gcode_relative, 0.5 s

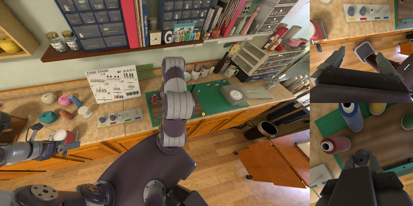R 364 -426 95, 23 -18 -96, -61 -79 0, 44. L 360 222 278, 13 -41 -90, -69 -69 22, 94. Base. Head -38 56. Camera -2 -46 829, 44 -34 -83, -62 -79 0

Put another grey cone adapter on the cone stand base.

T1 G91 G1 X37.6 Y110.1 Z21.2 A-0.1 B-0.5 C17.7 S33.5
T2 G91 G1 X0.1 Y0.8 Z-0.2
